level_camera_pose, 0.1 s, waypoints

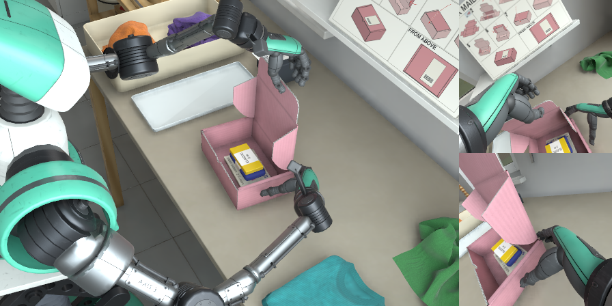R 133 1033 951, -60 58 54, 69 3 73, 96, tips 15 -12 123, 21 105 124, 4 106 126, -12 107 122, -28 105 102. L 140 773 999, 20 98 -5, -90 16 -40, 30, tips 15 -24 125, 21 -69 125, 4 -69 125, -13 -70 122, -28 -72 110. Base. Camera 1871, 1 70 71, 100 -1 0
R533758488440558554569503573096t500500500i500500500m500500500r500500500l500500500 L535693500520598495410516460030t500500500i500500500m500500500r500500500l500500500 B500500500

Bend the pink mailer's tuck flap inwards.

R533758488440558554569503573095l500499500 L538695500521598494410517460029
